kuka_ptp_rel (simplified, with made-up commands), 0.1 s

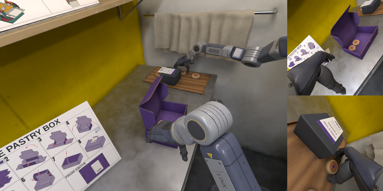R joints 55 58 -58 45 50 -48 -29, 617 -530 32, 2 -24 -97, 100 8 0, 63, tips 15 7 125, 24 85 125, 6 85 125, -10 40 65, -21 39 59. L joints 61 40 -55 126 45 -102 9, 416 217 194, 0 0 -100, -95 32 0, 96, tips 15 12 123, 21 -106 124, 4 -106 125, -13 -107 122, -28 -104 102. Torso joints 637. Base. Camera 295 493 640, 45 -65 -61, -87 -49 -12

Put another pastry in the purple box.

R: PTP_REL {A1 -0.42, A2 -0.07, A3 0.09, A4 -0.81, A5 0.15, A6 0.55, A7 -0.34}
R: GRIP(56.6)
R: SET_thumb({thumb_x -0.1, thumb_y 1.2, thumb_z 0.0})
R: SET_index({index_x 0.0, index_y -3.0, index_z 0.0})
R: SET_middle({middle_x 0.0, middle_y -2.9, middle_z 0.0})
